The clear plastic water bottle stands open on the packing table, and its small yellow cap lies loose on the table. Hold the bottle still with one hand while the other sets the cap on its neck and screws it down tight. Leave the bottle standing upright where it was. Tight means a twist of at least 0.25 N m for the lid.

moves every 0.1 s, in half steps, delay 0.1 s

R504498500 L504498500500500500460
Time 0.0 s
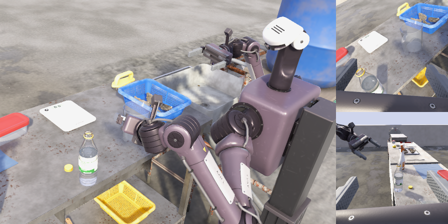C531 R545623556428507431430491571110e637679610 L490643468474541588593534512110e564665393

L500500500496496498460e500484494
L494506502488492494460e502464488
L488512506476484487500e499438482
L482516507469478481461e491406478
L476518509465472477500e477388481
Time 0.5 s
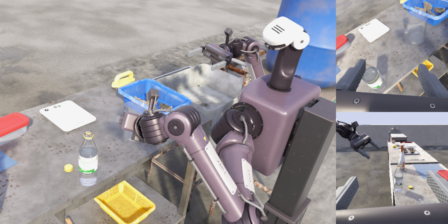C531 R545623556428507431430491571110e638679610 L487646469469557577595528517069e563651389

L470520511465466475500e468380491
L465522515475458475500e468394501
L461522517485452477500e464410511
L455520518495448484500e460434512
L453522522502444490500e450468510
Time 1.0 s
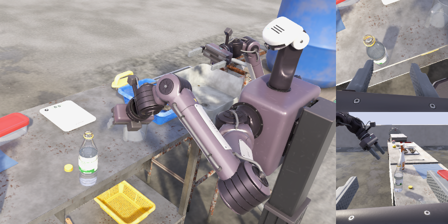C531 R545623556428507431430491571110e637679610 L477651473461577550588514546058e556628389

L453520522510444496500
L451518522514444501500
L453516522516446503500
L455516520516448505500
R504500500 L463512517512456504500e443486524
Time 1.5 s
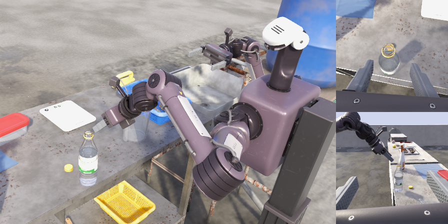C531 R545623556428507431430491571110e637679610 L464657479441574533554505584058e542623393

L473508513508468502500e457476522
L488504508506482502500e475484515
L498500502504492502500e490496506
hold
hold
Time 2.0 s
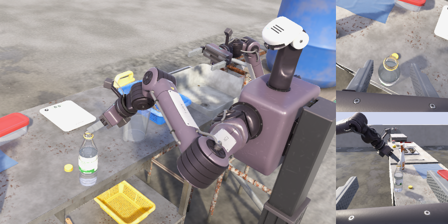C531 R545623556428507431430491571110e638679609 L458659482434571525535500594058e533620398

hold
hold
hold
L506498500
hold
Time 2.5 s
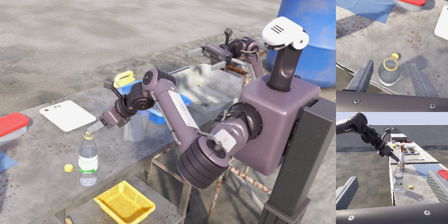C531 R545623556428507431430491571110e638679610 L458659482434571525535500594058e533620398

hold
hold
L498512500
L490528504
L482542507
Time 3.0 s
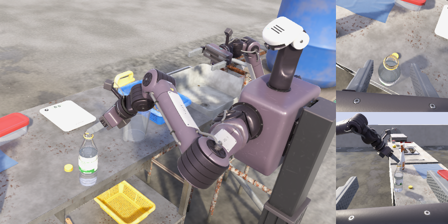C531 R545623556428507431430491571110e638679610 L458661482434571525535500594058e533620397

L476550509
L476542509
L480526507
L492512504
hold
